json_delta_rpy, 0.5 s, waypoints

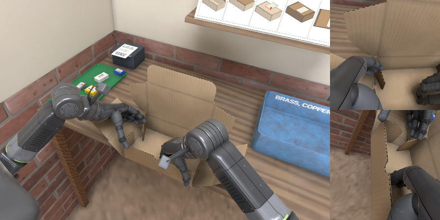R 500 -77 25, -7 -12 -99, 55 82 -14, 96, tips 15 -8 123, 21 106 124, 4 106 125, -13 107 121, -28 104 102. L 543 70 80, -7 -68 -73, -98 -7 16, 96, tips 15 18 119, 21 -107 122, 4 -113 121, -12 -113 118, -28 -110 99. Base. Camera 124 -168 614, 69 24 -68, 37 -93 4

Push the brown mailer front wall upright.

{"right": {"position": {"x": -0.6, "y": -3.3, "z": -10.5}, "rotation": {"roll": -2.2, "pitch": 1.9, "yaw": -0.4}, "thumb": {"thumb_x": -0.2, "thumb_y": 0.3, "thumb_z": 0.4}, "index": {"index_x": -0.1, "index_y": -0.4, "index_z": 0.1}, "middle": {"middle_x": -2.6, "middle_y": 1.2, "middle_z": 1.1}, "ring": {"ring_x": 0.1, "ring_y": -0.4, "ring_z": 0.0}, "little": {"little_x": 0.0, "little_y": -0.8, "little_z": 0.9}}, "left": {"position": {"x": -4.1, "y": -6.2, "z": -23.2}, "rotation": {"roll": -2.0, "pitch": -11.2, "yaw": 6.6}, "thumb": {"thumb_x": 0.0, "thumb_y": -0.3, "thumb_z": 0.2}, "index": {"index_x": -3.7, "index_y": 0.2, "index_z": 0.0}, "middle": {"middle_x": 1.9, "middle_y": 1.2, "middle_z": 0.7}, "ring": {"ring_x": -0.1, "ring_y": -0.5, "ring_z": -0.6}, "little": {"little_x": -0.5, "little_y": -0.6, "little_z": -0.7}}, "base": {"forward": 0.0, "left": -0.1, "turn_left": 0.0}}
